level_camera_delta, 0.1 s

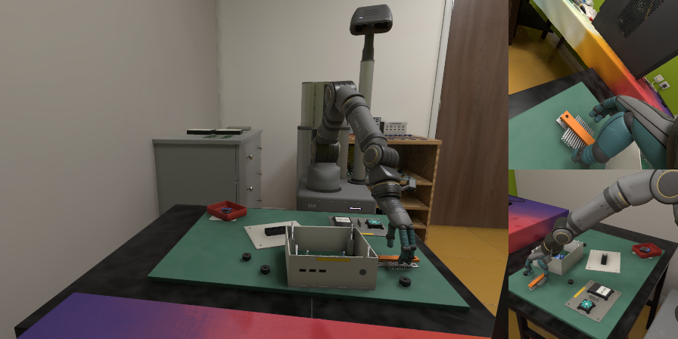R 315 302 551, 0 100 0, -6 0 -100, 55, tips 12 5 104, 20 74 105, 5 73 105. Base. Camera 1010, 0 21 98, 100 0 0

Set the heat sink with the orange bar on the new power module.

R500516500500499501501t500500500i500500500 B500500500
